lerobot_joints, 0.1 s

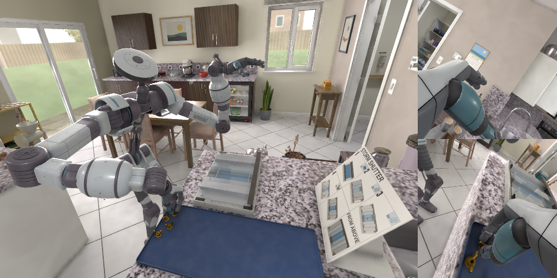R joints 111 70 -99 108 114 -64 -66, 588 -320 36, 1 -10 -99, -9 99 -11, 5, tips 21 44 153, 34 70 155, 9 70 154. L joints 72 33 8 135 17 -95 83, 654 373 563, 90 -35 -24, -42 -85 -33, 119, tips 21 14 152, 30 -130 154, 6 -130 154. Torso joints 480. Base. Camera 1141 -798 731, -52 74 -44, 83 56 -5
{"right_j1.pos": 110.7, "right_j2.pos": 70.3, "right_j3.pos": -99.0, "right_j4.pos": 108.1, "right_j5.pos": 114.2, "right_j6.pos": -64.4, "right_j7.pos": -65.9, "right_grip.pos": 5, "right_thumb_x.pos": 21.3, "right_thumb_y.pos": 44.1, "right_thumb_z.pos": 153.3, "right_index_x.pos": 33.7, "right_index_y.pos": 70.0, "right_index_z.pos": 155.1, "right_middle_x.pos": 8.6, "right_middle_y.pos": 69.8, "right_middle_z.pos": 154.5, "left_j1.pos": 72.3, "left_j2.pos": 33.2, "left_j3.pos": 8.0, "left_j4.pos": 134.6, "left_j5.pos": 17.4, "left_j6.pos": -95.3, "left_j7.pos": 82.8, "left_grip.pos": 100, "left_thumb_x.pos": 21.4, "left_thumb_y.pos": 13.5, "left_thumb_z.pos": 151.9, "left_index_x.pos": 29.9, "left_index_y.pos": -129.6, "left_index_z.pos": 153.6, "left_middle_x.pos": 5.8, "left_middle_y.pos": -130.1, "left_middle_z.pos": 154.5, "t1.pos": 479.6, "forward.pos": 0.0, "left.pos": 0.0, "turn_left.pos": 0.0}

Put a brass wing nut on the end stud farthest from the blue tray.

{"right_j1.pos": 110.7, "right_j2.pos": 70.3, "right_j3.pos": -99.0, "right_j4.pos": 108.1, "right_j5.pos": 114.2, "right_j6.pos": -64.4, "right_j7.pos": -65.9, "right_grip.pos": 0, "right_thumb_x.pos": 21.3, "right_thumb_y.pos": 49.1, "right_thumb_z.pos": 153.3, "right_index_x.pos": 33.6, "right_index_y.pos": 64.0, "right_index_z.pos": 155.1, "right_middle_x.pos": 8.6, "right_middle_y.pos": 64.8, "right_middle_z.pos": 154.5, "left_j1.pos": 72.3, "left_j2.pos": 33.2, "left_j3.pos": 8.0, "left_j4.pos": 134.7, "left_j5.pos": 17.4, "left_j6.pos": -95.3, "left_j7.pos": 82.8, "left_grip.pos": 100, "left_thumb_x.pos": 21.3, "left_thumb_y.pos": 13.5, "left_thumb_z.pos": 151.9, "left_index_x.pos": 29.9, "left_index_y.pos": -129.5, "left_index_z.pos": 153.6, "left_middle_x.pos": 5.8, "left_middle_y.pos": -130.0, "left_middle_z.pos": 154.5, "t1.pos": 479.6, "forward.pos": 0.0, "left.pos": 0.0, "turn_left.pos": 0.0}
